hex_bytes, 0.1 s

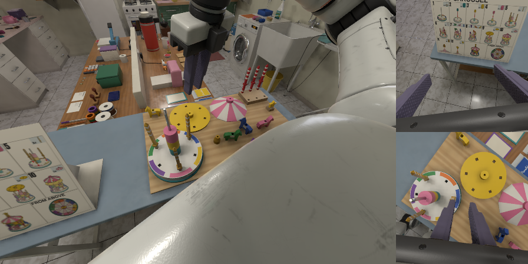R -15 216 339, -18 97 16, 69 1 73, 28. L -433 147 -199, -39 76 51, 80 0 60, 128. Base. Head -37 52. Camera 497, 0 78 62, 100 0 0

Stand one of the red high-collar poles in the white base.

7E194278A7E77FA84EC49800800800800800800000800800800800800
